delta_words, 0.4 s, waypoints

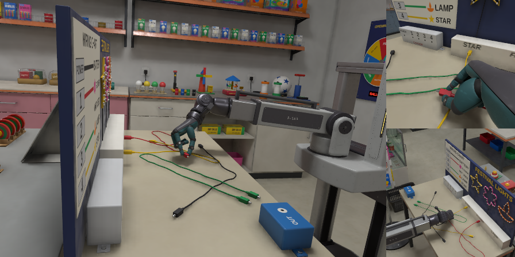R -6 320 991, 20 82 -54, -93 0 -35, 0, tips 16 34 122, 16 59 122, 6 32 75, -8 29 69, -17 30 60. Base. Camera 363, 2 23 97, 100 -7 0

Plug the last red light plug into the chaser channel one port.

R left 1 up 4 tipaway 0 open 1t500506498i501495499m500500499r500500498l501500500
